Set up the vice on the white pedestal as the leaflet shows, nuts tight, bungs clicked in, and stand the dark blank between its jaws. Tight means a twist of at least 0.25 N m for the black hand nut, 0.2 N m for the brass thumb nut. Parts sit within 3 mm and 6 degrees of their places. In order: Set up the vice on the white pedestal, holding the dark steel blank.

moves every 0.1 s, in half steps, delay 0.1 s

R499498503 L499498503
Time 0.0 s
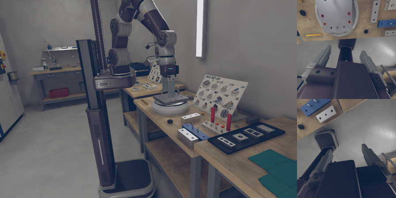C518 R520554431499600501512501401094e488447466 L523537570501600500513500401094e470437584

B501498496
B502494487
B504488475
R498500496 L498500496 B506481462
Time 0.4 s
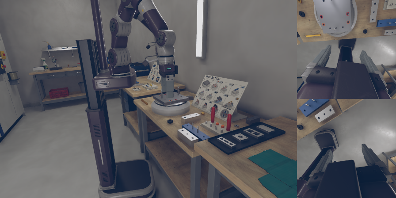C518 R518554428499600500510500400094e487447465 L524537567501600500511500401094e471437583

B507475450
B508471441
B509467433
B510464427
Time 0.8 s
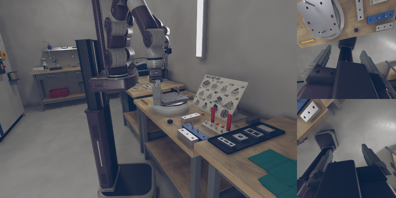C518 R504554406499600501494501400094e480447449 L531537542500600500495500400094e480437568

B510462423
B510461422
B510462424
B510464428
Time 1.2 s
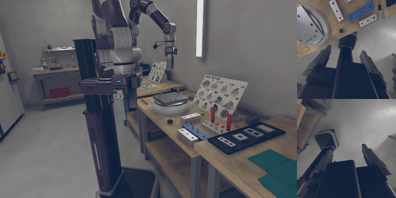C518 R477554379500600501472501404094e464447427 L535537506500600500473500404094e491437543

B509467434
B508471442
B507477451
B506482463
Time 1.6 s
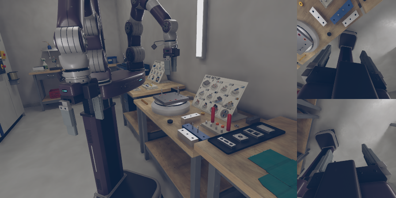C518 R451554361500600501454501411094e446447410 L531537475500600500455500411094e495437519

B504488476
B502494489
hold
hold
